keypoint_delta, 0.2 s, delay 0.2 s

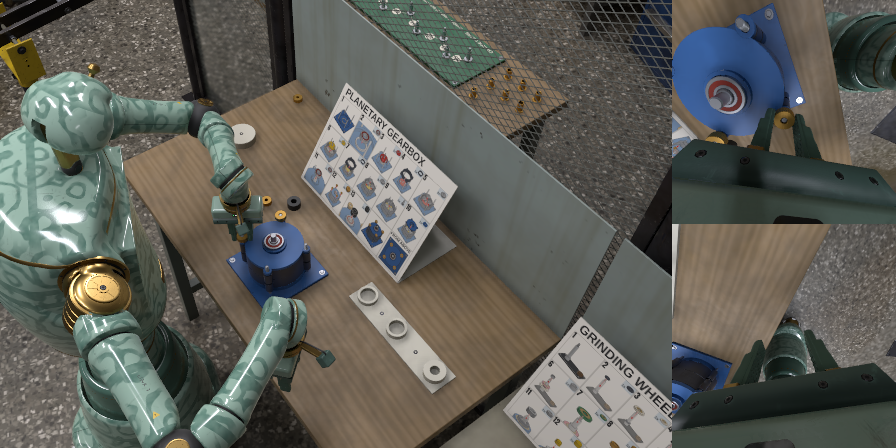R -94 1337 644, 0 100 1, -24 1 -97, 55. L -223 1387 1019, 0 100 1, -100 0 -2, 26. Base. Camera 1511, 0 80 60, 100 0 0

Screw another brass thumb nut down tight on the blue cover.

R500500500500501500500501500 L500500500513501505486501491 B500500500
